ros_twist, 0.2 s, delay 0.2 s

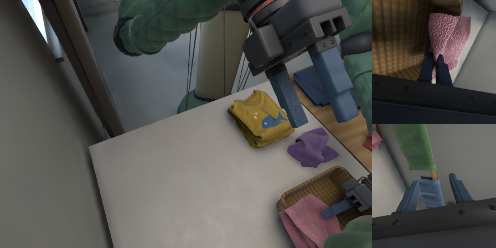R 874 26 517, 73 47 -50, 43 25 87, 56. L 877 268 99, 37 -62 -69, 35 -59 72, 8. Base. Camera 1041 -117 716, -56 -4 -83, -10 99 2

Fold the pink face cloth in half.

right_twist: {linear: {x: 0.000, y: 0.000, z: 0.000}, angular: {x: 0.00, y: 0.00, z: 0.00}}
right_gripper: {position: 0.056}
left_twist: {linear: {x: -0.023, y: 0.036, z: -0.014}, angular: {x: 0.08, y: 0.01, z: 0.00}}
left_gripper: {position: 0.007}
cmd_vel: {linear: {x: 0.000, y: 0.000}, angular: {z: 0.00}}
